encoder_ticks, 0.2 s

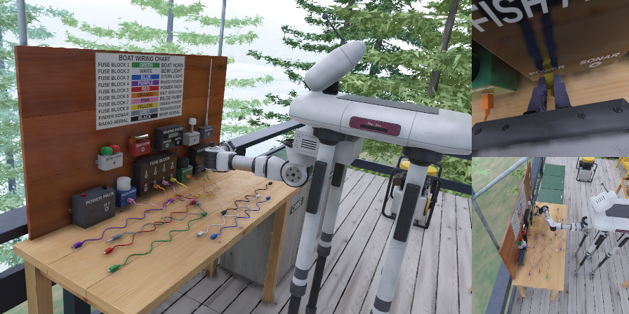R joints -7 84 96 81 140 74 -83, 879 -331 54, 70 -1 -72, -2 -100 -1, 13. Torso joints 624. Base. Camera -141 1242 732, 44 -85 -30, -87 -49 11
1970,3003,3146,2975,3635,2889,1099,13,624,0,0,2048

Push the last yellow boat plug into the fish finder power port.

1969,3003,3147,2981,3640,2891,1094,0,625,0,0,2048
